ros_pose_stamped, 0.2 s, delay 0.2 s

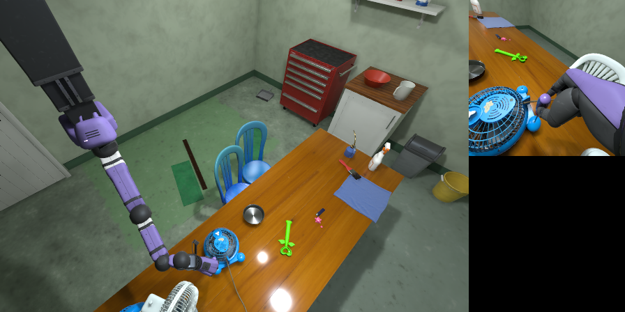R 643 111 992, -22 33 -92, 90 43 -6, 2, tips 16 30 122, 16 62 122, 7 32 70, -8 28 65, -17 31 56. Base. Camera 967 -40 2238, -48 44 -76, 68 73 0
pose: {position: {x: 0.6431, y: 0.1110, z: 0.9924}, orientation: {x: -0.526, y: -0.826, z: -0.084, w: 0.184}}
gripper: {position: 0.0020}
thumb: {thumb_x: 0.0159, thumb_y: 0.0302, thumb_z: 0.1216}
index: {index_x: 0.0158, index_y: 0.0621, index_z: 0.1222}
middle: {middle_x: 0.0066, middle_y: 0.0324, middle_z: 0.0697}
ring: {ring_x: -0.0081, ring_y: 0.0285, ring_z: 0.0646}
little: {little_x: -0.0168, little_y: 0.0311, little_z: 0.0562}
base: {forward: 0.0000, left: 0.0000, turn_left: 0.000}

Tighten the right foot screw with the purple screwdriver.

pose: {position: {x: 0.6438, y: 0.1102, z: 0.9866}, orientation: {x: -0.526, y: -0.826, z: -0.084, w: 0.184}}
gripper: {position: 0.0000}
thumb: {thumb_x: 0.0215, thumb_y: 0.0690, thumb_z: 0.0998}
index: {index_x: 0.0237, index_y: 0.0239, index_z: 0.1033}
middle: {middle_x: 0.0066, middle_y: 0.0317, middle_z: 0.0703}
ring: {ring_x: -0.0082, ring_y: 0.0286, ring_z: 0.0634}
little: {little_x: -0.0164, little_y: 0.0311, little_z: 0.0570}
